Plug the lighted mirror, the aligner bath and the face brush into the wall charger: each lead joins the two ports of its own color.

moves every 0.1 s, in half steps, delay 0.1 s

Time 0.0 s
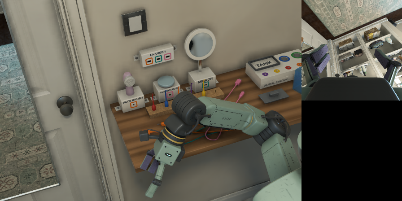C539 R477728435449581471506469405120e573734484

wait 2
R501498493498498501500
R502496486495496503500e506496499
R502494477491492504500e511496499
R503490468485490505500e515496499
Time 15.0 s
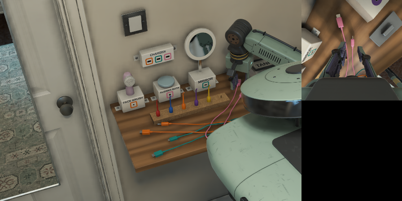C539 R563742556509598515584500446029e622708489

Re500484491
hold
R500500500
hold
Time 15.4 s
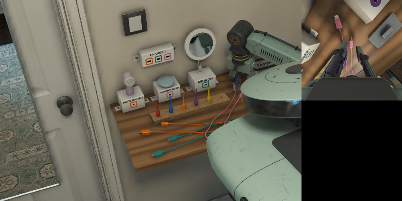C539 R564743556509598515584500446026e622705487

R500500500
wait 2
R499510498500492500493
R498520496500484500500
R498526496500480500500
R500528500502480499500
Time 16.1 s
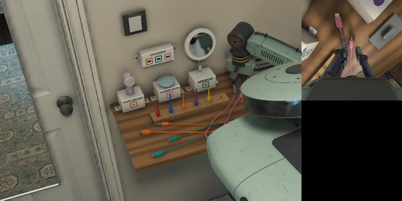C539 R563746555508598515588500453019e624708487

R500530500500488500500
R500530500500496500500e505510497
R500524500
R500514500
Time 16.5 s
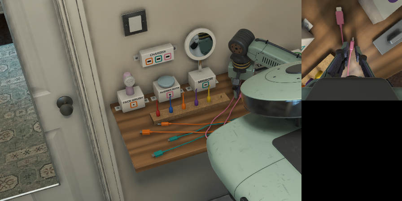C539 R563751555507598516592500460019e625711487

hold
hold
R500508500499500498482
hold
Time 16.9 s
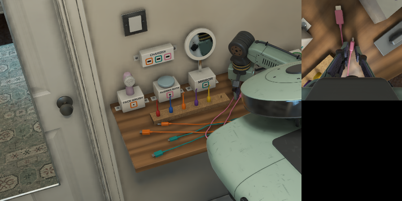C539 R563752555507598517592501460018e625711487

hold
hold
hold
R504506498
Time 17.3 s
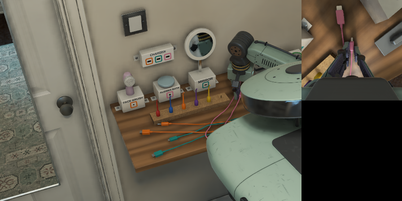C539 R563752556507598517592501460012e625711487

hold
hold
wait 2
R501490493
R496472486500500500500
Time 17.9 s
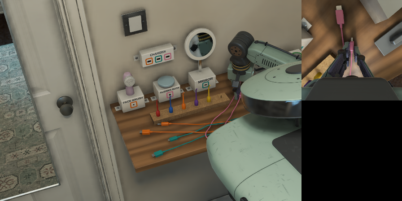C539 R563752555507598517592500460011e625711487

R482444471507496501500
R468428455515490499500e505466473
R449422442530480499500e511464462
R433428439540472501500e515478462
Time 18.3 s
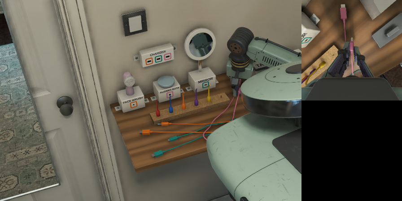C539 R560742550506597523593503463011e626707484

R416438438546466503500e510488475
R405448443541462503500e499490494
R394456448529460502500e480484518
R389464457514460498500e460474541
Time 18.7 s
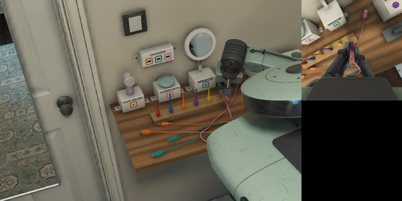C539 R543729537497585552599511488011e627702478

R382468469495460494500e429470575
R384470484477462489500e403482603
R388474511464466484500e379478605
R396480538460472481500e368470586
